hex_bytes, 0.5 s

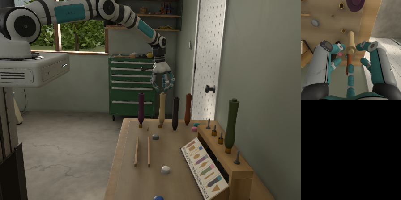R 80 333 1433, 14 99 1, 75 -11 65, 58, tips 0 -37 147, 35 -11 146, 22 30 146, -22 29 146, -35 -11 147. Base. Camera 1418, 1 27 96, 100 -3 0

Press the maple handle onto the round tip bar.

80A802832800800800A2D800800800800800800800800800800800800800800800800800800
